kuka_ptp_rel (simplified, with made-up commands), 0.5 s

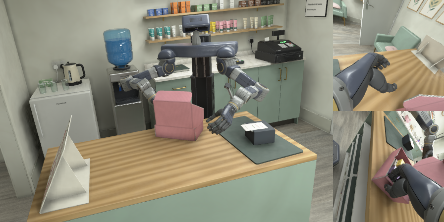R joints 49 76 -82 93 99 -65 -60, 492 -111 918, 25 2 -97, -6 100 0, 3, tips 16 41 121, 20 60 124, 4 59 123, -13 57 121, -28 59 110. L joints 47 68 -65 66 88 -42 41, 700 211 1001, 25 -83 -50, -95 -31 4, 63, tips 15 -7 124, 21 -86 125, 4 -86 125, -13 -86 122, -28 -89 109. Torso joints 529. Base. Camera 1919 463 1555, -87 -34 -35, -33 94 -8

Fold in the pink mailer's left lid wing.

R: GRIP(0.0)
L: PTP_REL {A1 -0.19, A2 0.10, A3 -1.24, A4 1.20, A5 -3.91, A6 2.29, A7 6.23}
